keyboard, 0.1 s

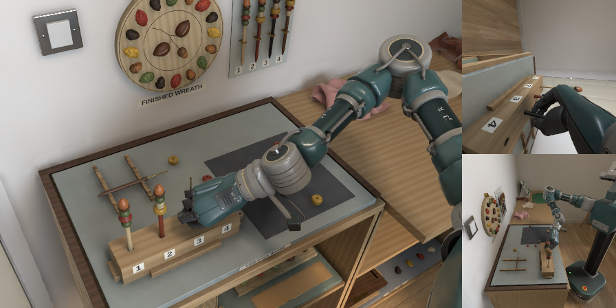R -42 684 580, -53 69 49, -69 -1 -72, 4, tips 15 37 125, 24 57 126, 7 55 125, -10 42 57, -22 41 51. Base. Camera 785, 3 67 74, 100 -5 0

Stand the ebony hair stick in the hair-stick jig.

> z3 thumb 0 -2 -1 index -1 1 0 middle 0 1 -1
